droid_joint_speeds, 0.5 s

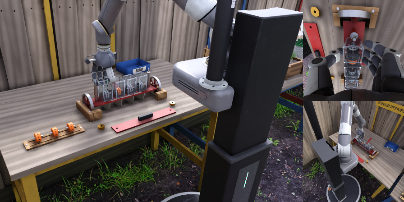R joints -51 47 -25 102 19 44 -8, 531 285 139, 0 0 -100, 100 8 0, 57, tips 0 -41 175, 30 39 178, 0 39 178, -30 39 178. Torso joints 899. Base. Camera -634 756 719, 74 -48 -47, -52 -85 4

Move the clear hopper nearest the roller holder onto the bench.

[0.00, 0.00, 0.00, 0.00, 0.00, 0.00, 0.00, 0.77, 0.000, 0.003, -0.001, 0.000, 0.002, 0.000, 0.000, 0.000, -0.001, 0.000, 0.004, 0.000, 0.000, 0.000, 0.000, 0.000]
